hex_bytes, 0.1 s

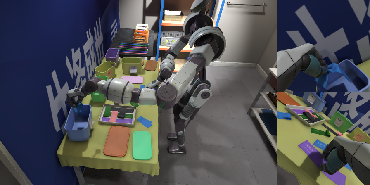R 150 1104 1341, -1 100 0, -100 -1 -8, 22, tips 21 37 154, 30 79 155, 6 79 154. L -416 861 928, -20 98 2, 98 20 -3, 0, tips 23 -51 153, 30 -65 156, 6 -60 150. Base. Camera 1125, 2 63 78, 100 -2 0

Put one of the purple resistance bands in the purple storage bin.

800800800800800800D0D8008008008008008008008008007FF8379297CE7F3802FFF800800800800800800800800800800800800
